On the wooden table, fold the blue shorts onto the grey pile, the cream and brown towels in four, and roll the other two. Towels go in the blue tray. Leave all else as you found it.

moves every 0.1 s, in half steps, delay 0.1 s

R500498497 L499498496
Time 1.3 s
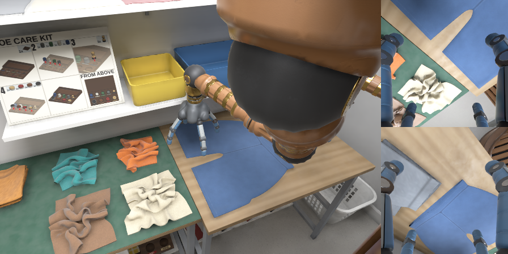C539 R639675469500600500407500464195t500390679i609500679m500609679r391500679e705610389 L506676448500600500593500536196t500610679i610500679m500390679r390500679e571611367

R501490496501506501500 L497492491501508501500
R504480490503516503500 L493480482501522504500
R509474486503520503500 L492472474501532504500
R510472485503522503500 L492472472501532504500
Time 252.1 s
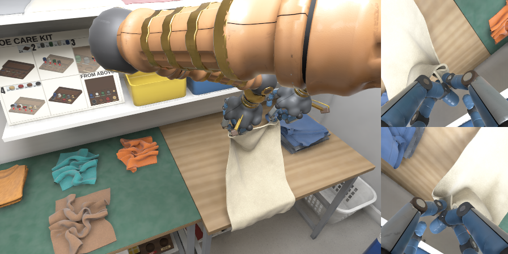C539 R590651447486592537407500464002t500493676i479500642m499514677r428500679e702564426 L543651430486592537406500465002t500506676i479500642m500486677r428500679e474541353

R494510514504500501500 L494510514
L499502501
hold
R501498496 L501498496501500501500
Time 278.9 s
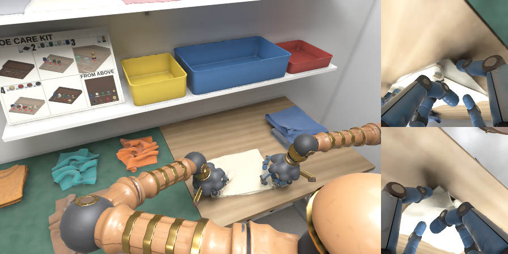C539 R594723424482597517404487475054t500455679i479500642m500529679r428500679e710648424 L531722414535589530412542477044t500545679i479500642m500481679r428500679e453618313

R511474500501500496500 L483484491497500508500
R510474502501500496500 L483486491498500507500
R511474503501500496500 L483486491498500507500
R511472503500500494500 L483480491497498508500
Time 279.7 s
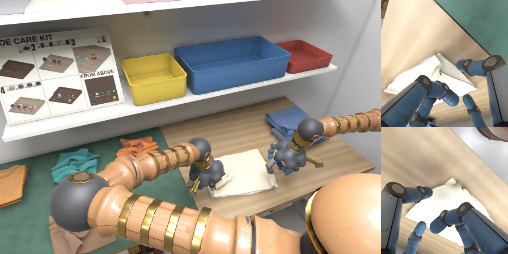C539 R600706430488598518404494472054t500455679i479500642m500529679r428500679e711637428 L524708412518595526407525473044t500545679i479500642m500481679r428500679e452603316

R519428531499494493500e503430520 L506418509490494521500
R517426531499492493500e504436516 L503418509490494521500
R518428530500494494500 L503420509490494521500
R517432528500494494500 L504426507491494520500
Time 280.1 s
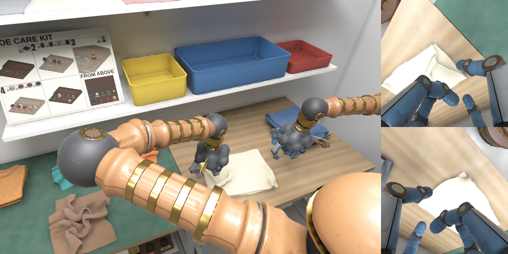C539 R604690437492598517406498467054t500455679i479500642m500529679r428500679e713624432 L524690414501598520406508467044t500545679i479500642m500481679r428500679e457584327

R510458516 L504454504494498511500
R504486504
L499500499499500501500
hold
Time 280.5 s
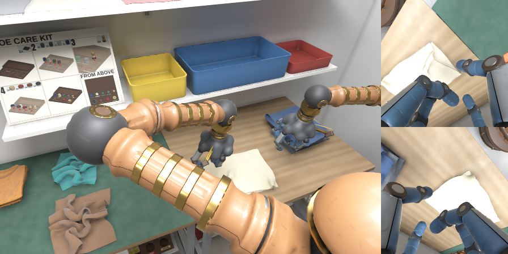C539 R606682440493598517406500465054t500455679i479500642m500529679r428500679e714618432 L524682415494598516406500465044t500545679i479500642m500481679r428500679e461575332

hold
hold
hold
L501498496
hold
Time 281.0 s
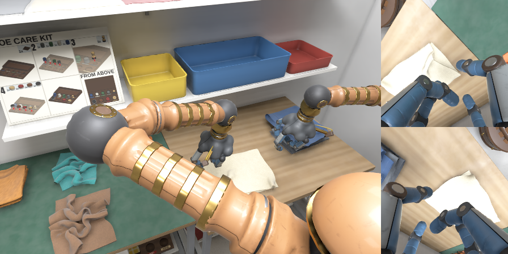C539 R606682440494598517406500465054t500455679i479500642m500529679r428500679e714618432 L524682415493598516406499465044t500545679i479500642m500481679r428500679e461575333

hold
hold
Lt500490500m500493500
hold
Lm500493500
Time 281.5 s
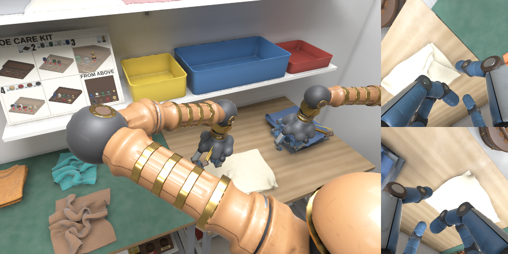C539 R605682440494598517406500465054t500455679i479500642m500529679r428500679e714618432 L524682415493598516406499465042t500540679i479500642m500478679r428500679e461575332

Lm500493500
Lm500493499
Lm500492500
hold
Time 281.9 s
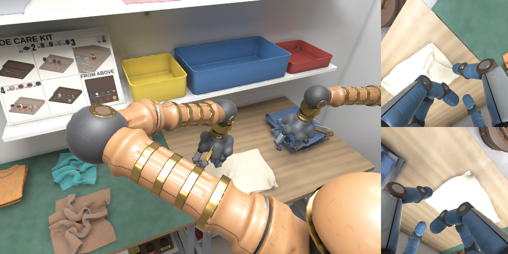C539 R605682440493598517406500465054t500455679i479500642m500529679r428500679e714618432 L524682415493598516406499465045t500535679i479500642m500470678r428500679e461575332

hold
hold
L510524521503500500500
L521550544e520544558
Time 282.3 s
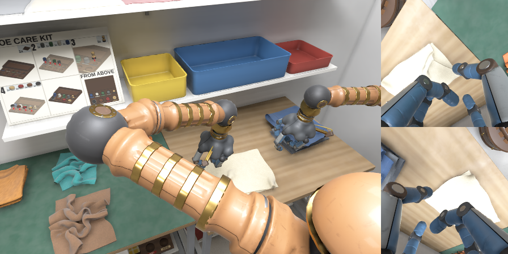C539 R605682440493598517406500465054t500455679i479500642m500529679r428500679e714618432 L524683415493598517406500465050t500535679i479500642m500465679r428500679e461575332

L526558553503500503500e525548565
L526556553504500501500e528544560
L525556551504500501500
L523554550506500503500
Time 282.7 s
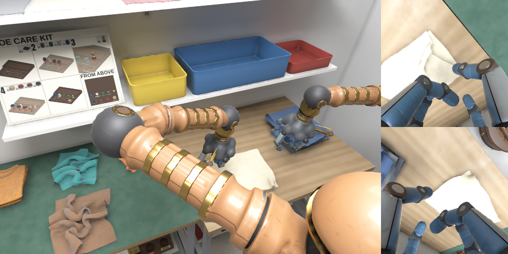C539 R605683440494598517406500465054t500455679i479500642m500529679r428500679e714618433 L529696427493598518406500465050t500535679i479500642m500465679r428500679e466584345

L523554550507500502500
L523556550
L523556550504500501500e535550547
L522554548506500503500e536544546
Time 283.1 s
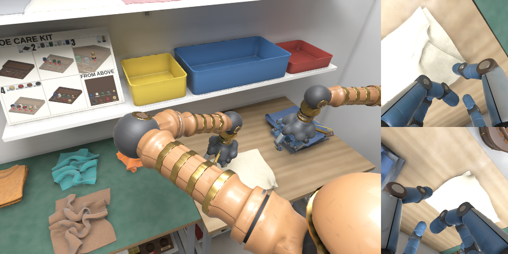C539 R606682440494598517406500465054t500455679i479500642m500529679r428500679e714618433 L534709439492598520406500465050t500535679i479500642m500465679r428500679e472596356

Re497506500 L515542530e524536527
L504530510e508530509
L497526500e506520506
Re494494503 L497526500
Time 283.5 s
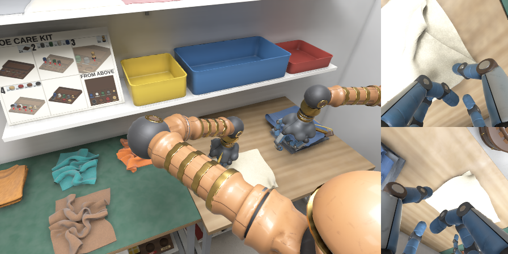C539 R606682440493598517406500465054t500455679i479500642m500529679r428500679e714618432 L537718445491597522406499465050t500535679i479500642m500465679r428500679e477603362

L499524504
L499524501
L500518497
hold
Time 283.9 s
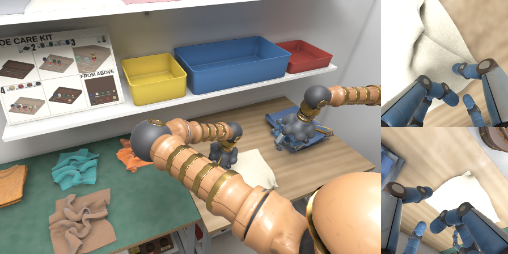C539 R606683440493598517406500465054t500455679i479500642m500529679r428500679e714618433 L536724446491597522406499465050t500535679i479500642m500465679r428500679e479607363

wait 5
L499498499
hold
hold
hold
L501500499
hold
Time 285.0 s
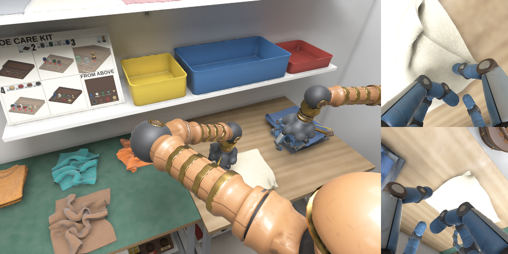C539 R606682440493598517406500465054t500455679i479500642m500529679r428500679e714618433 L536724446491597522406499465050t500535679i479500642m500465679r428500679e479607363

L500500497
L499500499
hold
hold
L497498503
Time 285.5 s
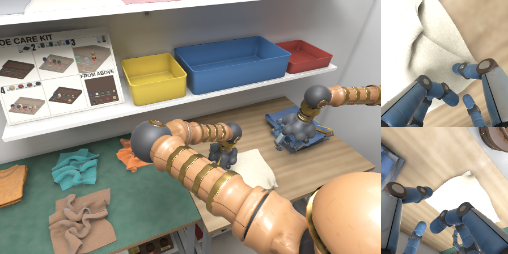C539 R606682440493598517406500465054t500455679i479500642m500529679r428500679e714618433 L536725446491597522406499465050t500535679i479500642m500465679r428500679e479607363

L494498508
L493500510
L494500508
L494498508
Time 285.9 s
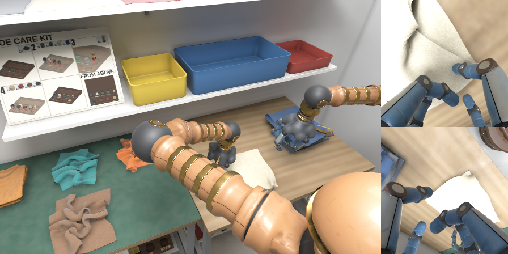C539 R606683440493598517406500465054t500455679i479500642m500529679r428500679e714618433 L535725448491597522406499465050t500535679i479500642m500465679r428500679e479608363

L491498508
L491498508
L493498510
L493500510
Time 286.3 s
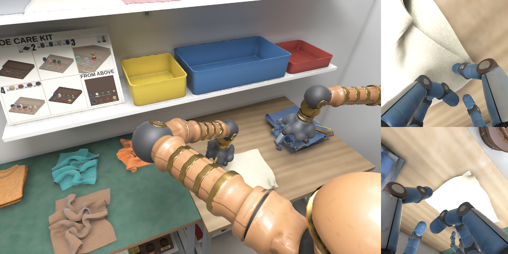C539 R606682440493598517406500465054t500455679i479500642m500529679r428500679e714618433 L533725450491597522406499465050t500535679i479500642m500465679r428500679e479608364

L493500510
L493498510
L494494508
L496480504
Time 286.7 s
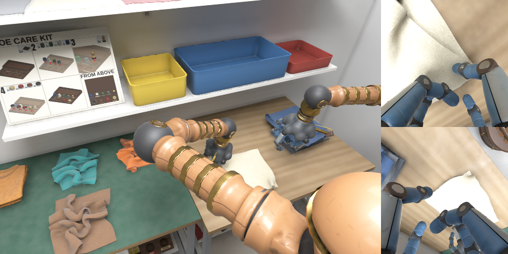C539 R606682440493598517406500465054t500455679i479500642m500529679r428500679e714618433 L531725453491597522406499465050t500535679i479500642m500465679r428500679e480609364

L499462499e499476501
L500454497
L506452497
L530450490
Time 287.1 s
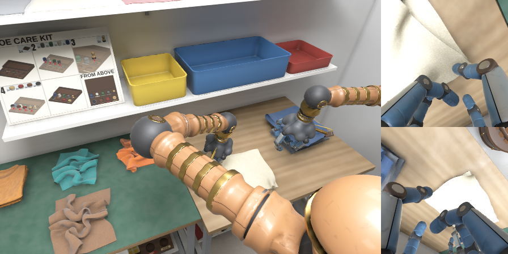C539 R606682440493598517406500465054t500455679i479500642m500529679r428500679e714618433 L531717454491597523406499465050t500535679i479500642m500465679r428500679e479604364

L555448482
L568446481e521470521
L570448480e527466524
L571448478
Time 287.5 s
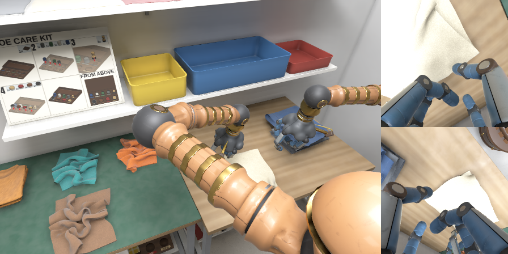C539 R606682440493598517406500465054t500455679i479500642m500529679r428500679e714617433 L543705451491597523406499465050t500535679i479500642m500465679r428500679e481597365

L564454480
L538468488
L511490494
hold
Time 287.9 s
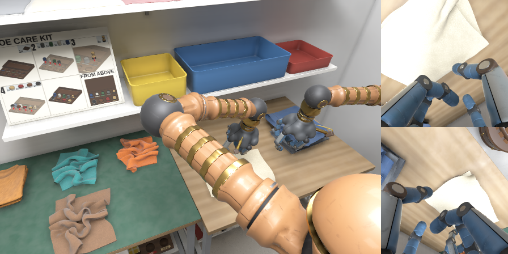C539 R606682440493598517406500465054t500455679i479500642m500529679r428500679e714618433 L554697447490597523406499465050t500535679i479500642m500465679r428500679e485592369

hold
hold
hold
L496500490501486499500
L489504483501474499500
